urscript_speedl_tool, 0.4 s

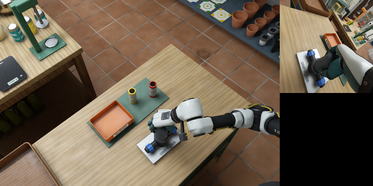R 40 1023 453, 0 100 0, -98 0 18, 46, tips 17 16 124, 21 77 125, 4 77 126, -12 70 122, -28 72 109. Base. Camera 2012, -4 84 53, 100 5 0

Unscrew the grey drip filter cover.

speedl(in_tool([-0.001, -0.004, -0.001, 0.00, 0.00, -1.59]), a=5)
rq_move(172)
set_thumb([-0.004, -0.006, 0.002])
set_index([0.000, 0.000, 0.000])
set_middle([0.001, 0.003, 0.000])
set_ring([0.000, 0.000, 0.000])
set_little([0.000, 0.000, 0.000])
set_base([0.000, 0.000, 0.000])
